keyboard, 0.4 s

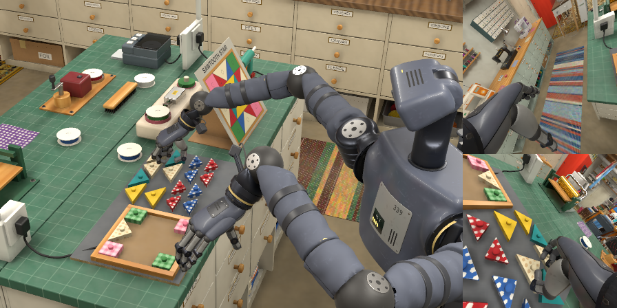R -177 1159 1676, 0 100 0, -98 0 -21, 12, tips 18 28 106, 18 66 108, 6 43 74, -10 41 66, -21 39 59. L -35 893 984, 0 100 0, 94 0 35, 96, tips 15 12 123, 21 -106 124, 4 -106 125, -13 -107 122, -28 -104 102. Camera 2064, 1 56 83, 100 -1 0

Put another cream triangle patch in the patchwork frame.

R> a1 f24 x3 thumb 0 4 0 index 0 -3 0
